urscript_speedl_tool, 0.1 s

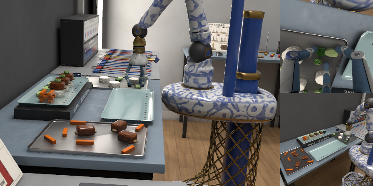R 7 420 1781, 0 100 -1, -39 -1 -92, 55, tips 0 -36 146, 30 18 147, -30 18 147. Base. Camera 450, 1 26 97, 100 -5 0

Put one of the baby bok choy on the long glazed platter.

speedl(in_tool([0.038, -0.015, 0.010, 0.01, 0.01, 0.24]), a=5)
rq_move(156)
set_thumb([0.000, 0.000, 0.000])
set_index([0.000, 0.000, 0.000])
set_middle([0.000, 0.000, 0.000])
set_base([0.000, 0.000, 0.00])
